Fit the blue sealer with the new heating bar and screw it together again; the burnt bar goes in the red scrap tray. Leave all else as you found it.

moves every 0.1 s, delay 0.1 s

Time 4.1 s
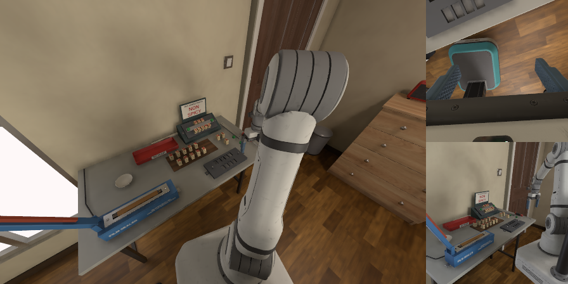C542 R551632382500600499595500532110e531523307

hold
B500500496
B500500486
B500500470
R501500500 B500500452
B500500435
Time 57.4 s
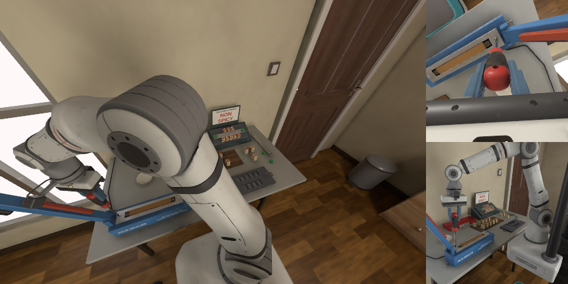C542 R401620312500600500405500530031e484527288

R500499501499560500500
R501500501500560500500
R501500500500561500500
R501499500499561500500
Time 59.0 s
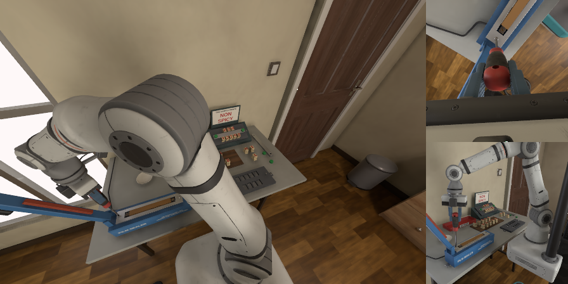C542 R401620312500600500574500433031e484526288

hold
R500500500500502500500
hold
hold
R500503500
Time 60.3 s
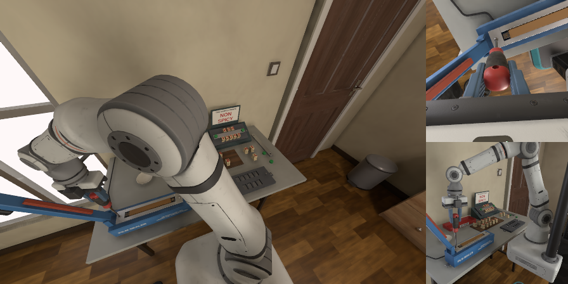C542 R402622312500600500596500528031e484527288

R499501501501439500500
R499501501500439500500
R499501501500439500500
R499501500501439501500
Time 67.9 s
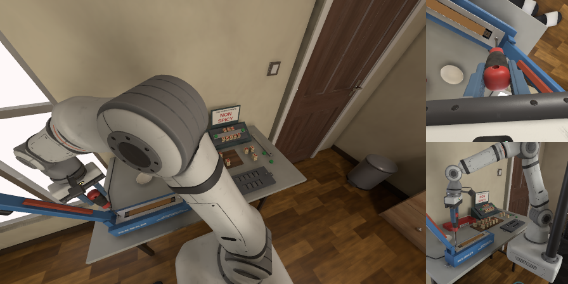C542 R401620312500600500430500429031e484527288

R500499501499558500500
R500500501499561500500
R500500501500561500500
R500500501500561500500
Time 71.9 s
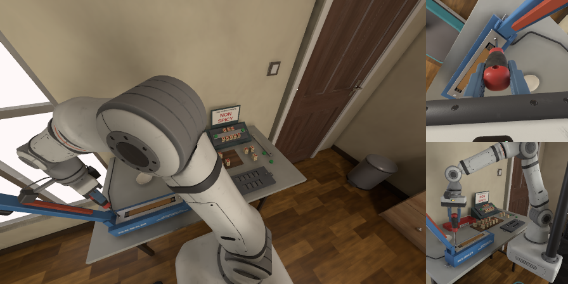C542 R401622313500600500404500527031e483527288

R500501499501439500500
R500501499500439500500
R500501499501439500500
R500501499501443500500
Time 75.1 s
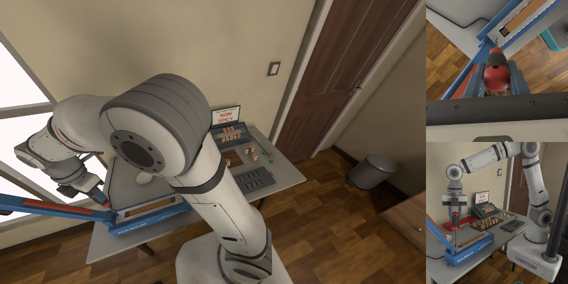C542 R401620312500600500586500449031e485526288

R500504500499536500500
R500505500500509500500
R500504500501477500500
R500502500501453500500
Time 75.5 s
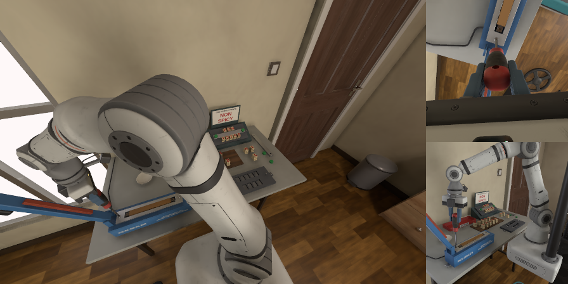C542 R401621312500600500576500435031e484526288

R500501501501441500500
R500501501501439500500
R500501501501439500500
R500501501501438500500
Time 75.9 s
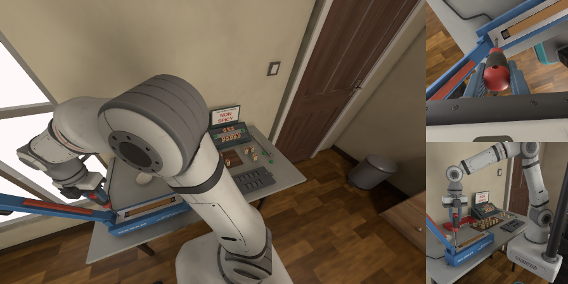C542 R401621312500600500599500516031e484526288

R500501501501438500500
R500501501501439500500
R499501501501439500500
R499501501501438500500
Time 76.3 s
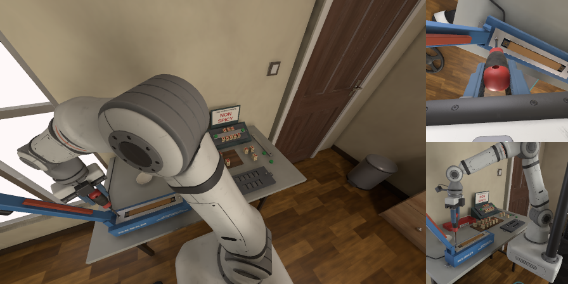C542 R401621313500600500549500587031e484527288

R499501501501438500500
R499501501501438500500
R499501501501439500500
R499501500501439500500
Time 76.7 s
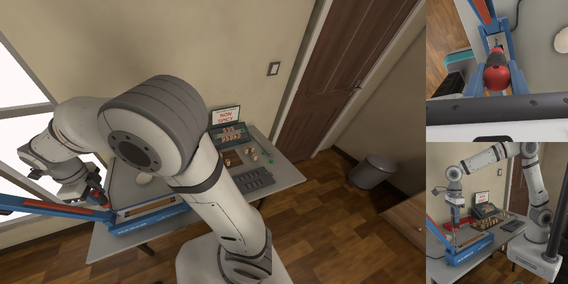C542 R401621313500600500462500592031e483527288

R499501500501438500500
R499501500501438500500
R499501500501438500500
R500501499501439500500
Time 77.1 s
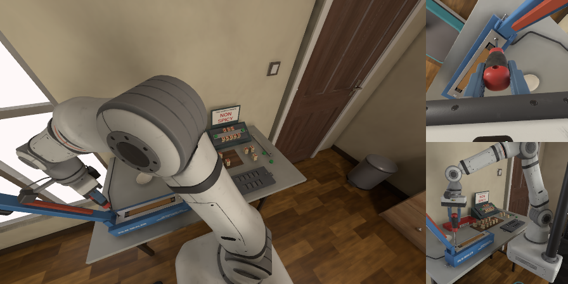C542 R401621313500600500404500527031e483527288

R500501499501439500500
R500501499501438500500
R500501500500438500500
R500501500500442500500
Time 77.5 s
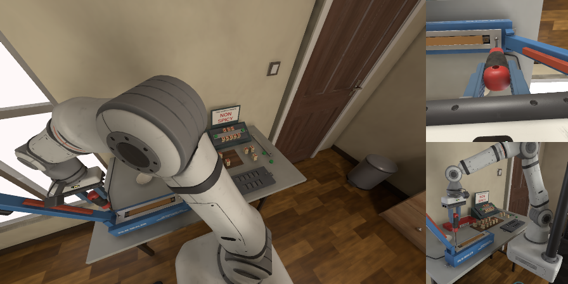C542 R401621312500600500419500442031e483527288

R500501500500463500500
hold
hold
hold
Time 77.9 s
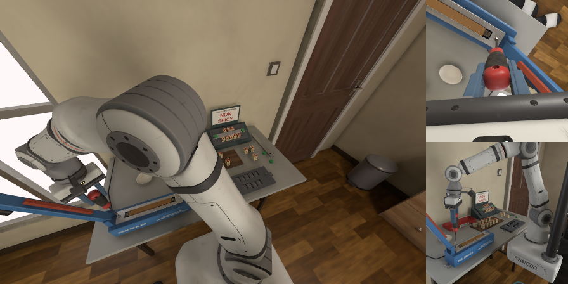C542 R401621312500600500441500419031e483527288

R500497500
R500494500500504500500
R500494500500524500500
R500497500500547500500
R500499501500558500500
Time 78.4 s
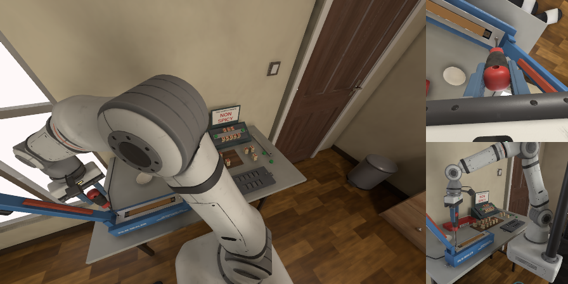C542 R401620312500600500423500436031e484527288

R500500501500560500500
R501500501499561500500
R501500500499561500500
R500499500500561500500
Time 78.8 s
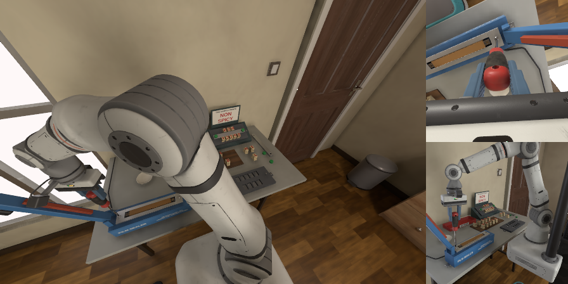C542 R401620313500600500402500519031e484526288

R500499500500561500500
R501500500499561500500
R501500501499561500500
R501500500499560500500
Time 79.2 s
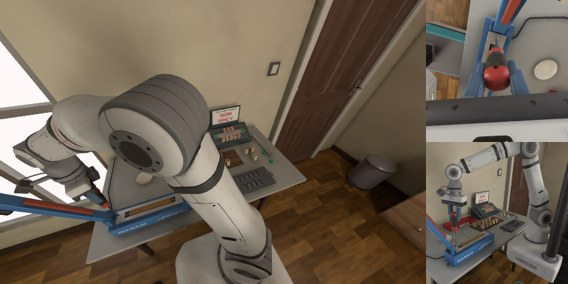C542 R401620313500600500454500589031e484526288

R501500500499560500500
R501499500499561500500
R501499500499561500500
R500499499500561500500
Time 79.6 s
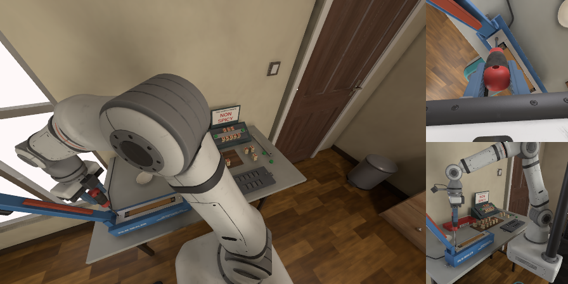C542 R401620313500600500541500591031e484526288

R500500499500561500500
R500500499499561500500
R501500499499561500500
R500499499499561500500
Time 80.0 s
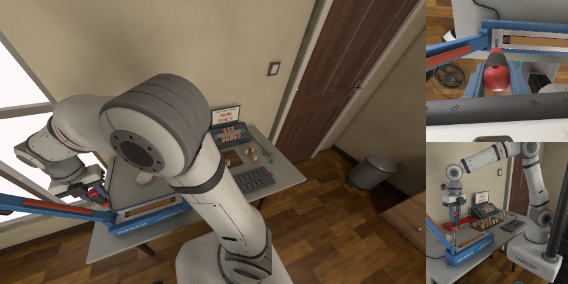C542 R401620312500600500597500525031e484526288

R500499499499560500500
R499500499500560500500
R500502500500557500500
R500504500500536500500
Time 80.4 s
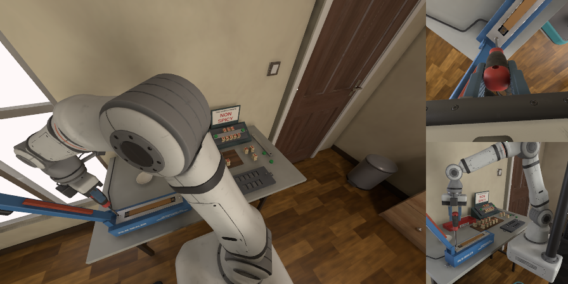C542 R401620312500600500581500441031e484526288

R500505500500509500500
R500504500500477500500
R501502500501453500500
R501501501501442500500
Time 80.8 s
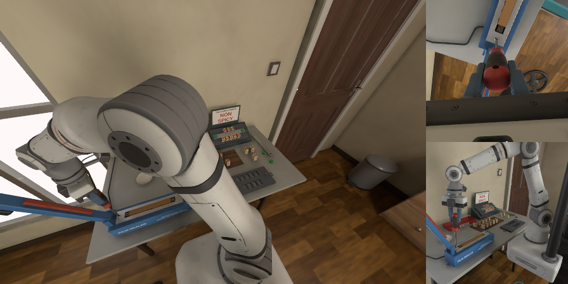C542 R401621312500600500582500443031e484526288

R500501501501439500500
R500501501501438500500
R500501501501438500500
R500501501501439500500
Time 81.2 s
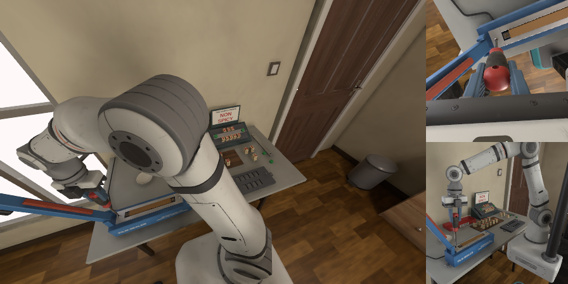C542 R401621312500600500596500528031e484526288

R500501501501439500500
R499501501501439500500
R499501501501439500500
R499501501501439500500
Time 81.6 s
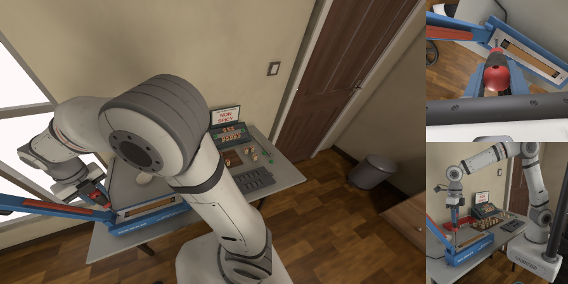C542 R401621313500600500538500592031e484527288

R499501500501438500500
R499501500501438500500
R499501500501439500500
R499501500501439500500
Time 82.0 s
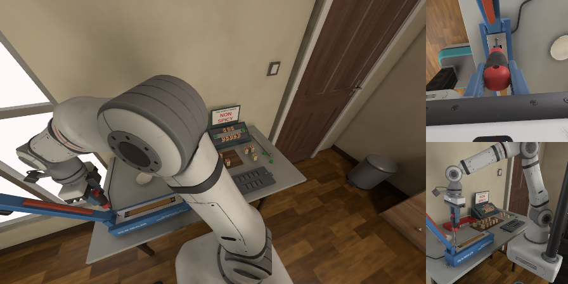C542 R401621313500600500451500587031e483527288

R500501500501439500500
R500501500500439500500
R500501500500439500500
R500501499501439500500
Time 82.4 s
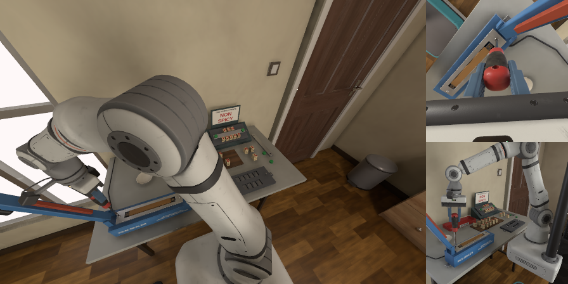C542 R401621313500600500401500516031e483527289

R500501499501439500500
R500501499501439500500
R500501500501443500500
R500501500501464500500
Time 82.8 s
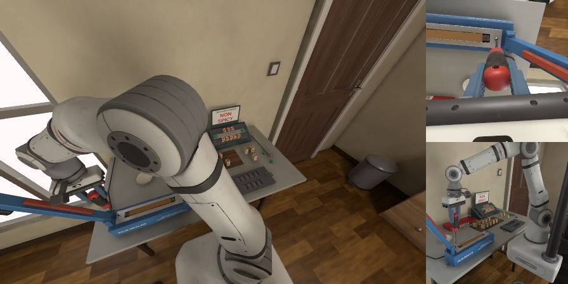C542 R401621312500600500425500434031e483527288

R500501500500486500500
hold
hold
R500497500
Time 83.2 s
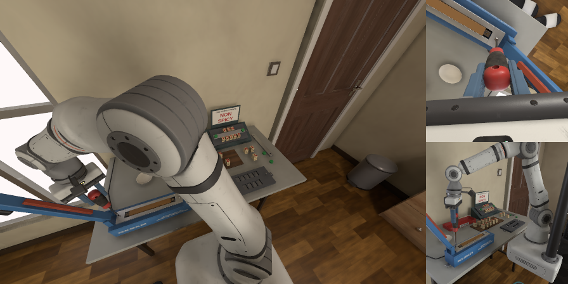C542 R401621312500600500442500419031e483527288

R501491500500501500500
R507481502501504501500
R516476506501510501500
R537483516501522502500
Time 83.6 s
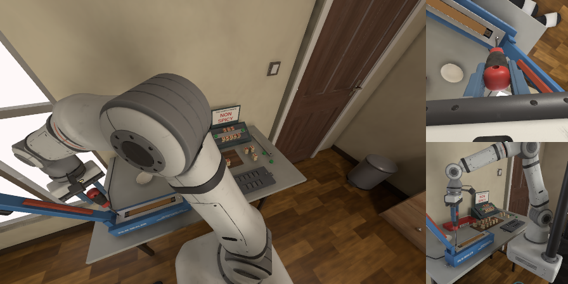C542 R403616313499600501439500421031e489525287

R556494525502533502500
R569500529504540502500
R573501530505542502500
R574502531505543501500
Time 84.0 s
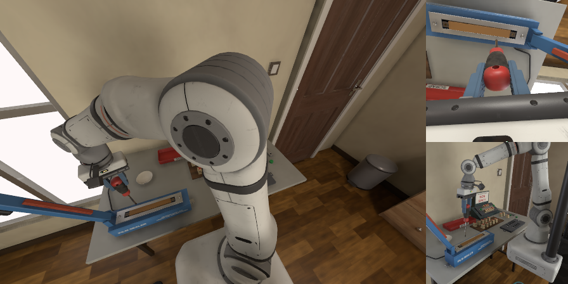C542 R427614323497600506408500460031e510519283

R574502532505543500500
R574502532505543499500
R575502531505543498500
R576502531505543497500
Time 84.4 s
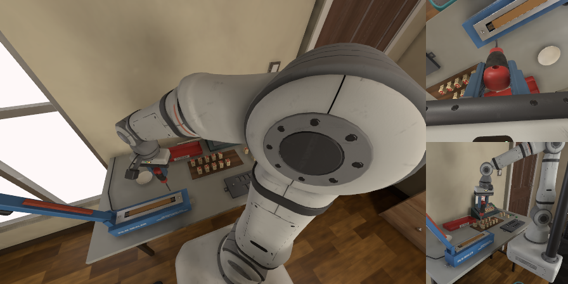C542 R459615336502599513402499522031e525518275

R576502531504543497500
R576502531504543496500
R576503530504542495500
R576503529503541494500
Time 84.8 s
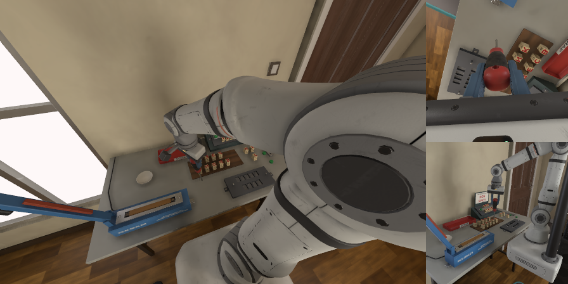C542 R491616349515598513434500575031e527518270

R576504529502540494500
R576505529502539494500
R575506529502537493500
R575507529500535493500
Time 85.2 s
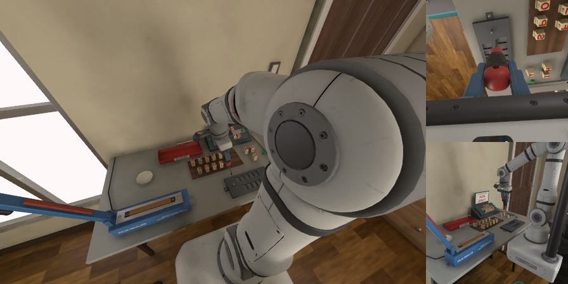C542 R523618360527596503487500599031e523518279

R575508529499534493500
R575509528499533493500
R575509528499532493500
R574511527498530494500
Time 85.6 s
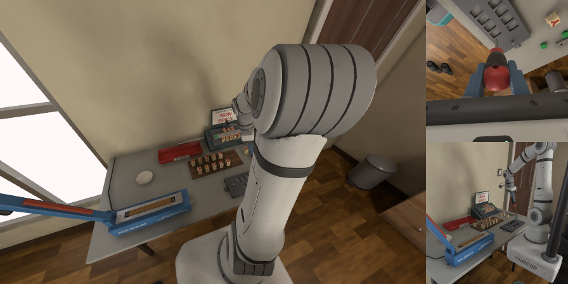C542 R554621371533593487536500593031e527521302

R573513528497529494500
R573513528496528495500
R573513527496527495500
R572514527495527495500
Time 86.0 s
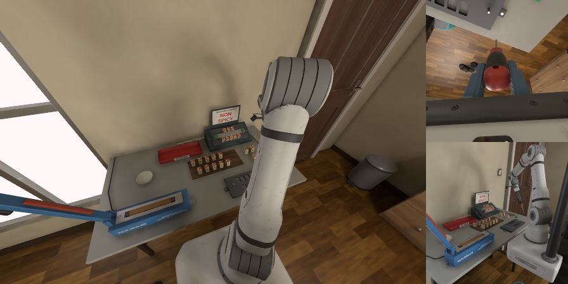C542 R585626382530590468572501570031e542532325

R570515527495526496500
R562522525495523497500
R551529519496519497500
R530535512498511498500
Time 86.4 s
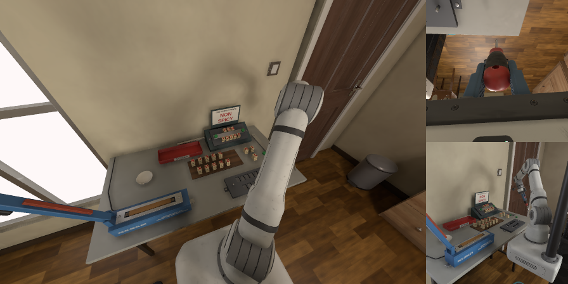C542 R612634392519586453592501539031e561555344

R512539508499504499500
R498537513
R492535522
R491533527
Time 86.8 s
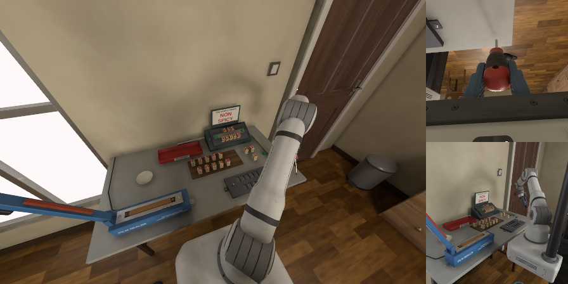C542 R617649397518584449594500533032e565567353

R491539527
R492538525
R492539521
R494539517
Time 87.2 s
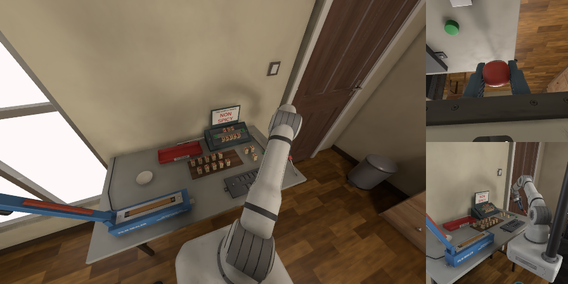C542 R613664408518584449594500533032e565583361

R496537512
R498530508
R499523505
R499514503
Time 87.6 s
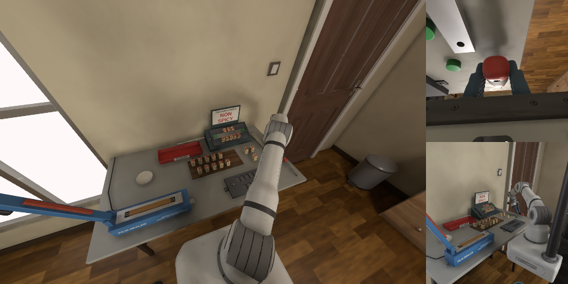C542 R612678413518584448594500533032e565594365

R500506502502500501512
hold
R500500501
hold
